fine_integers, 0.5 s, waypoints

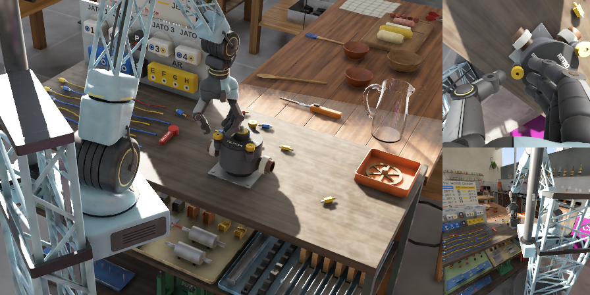R 506 241 991, 0 -1 -100, 95 -30 0, 39, tips 0 -32 176, 30 30 178, 0 30 178, -30 30 178. Base. Camera -321 -1158 2010, 43 71 -56, 87 -50 4
50638,24051,99096,25256,18592,-71,3898,0,-3216,17608,3034,2988,17801,0,3011,17850,-3034,3006,17788,0,0,0

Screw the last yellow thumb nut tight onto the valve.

50540,23737,99155,14114,28083,-98,3915,0,-3152,17598,3034,2934,17837,0,3071,17856,-3034,2987,17788,4,11,1
